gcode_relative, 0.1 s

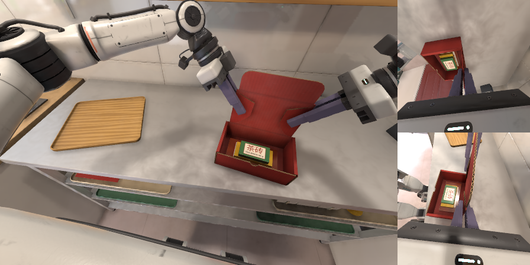R 488 -185 137, 8 61 -79, 99 -13 0, 7. L 509 -40 137, -9 -61 -79, 99 -15 0, 7. Base. Head 12 50. Camera 145 15 436, 63 13 -77, 20 -98 0

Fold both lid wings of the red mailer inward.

T1 G91 G1 X0.0 Y0.0 Z0.0 A0.0 B0.0 C0.0 S39.7
T2 G91 G1 X0.0 Y0.0 Z0.0 A0.0 B0.0 C0.0 S0.0
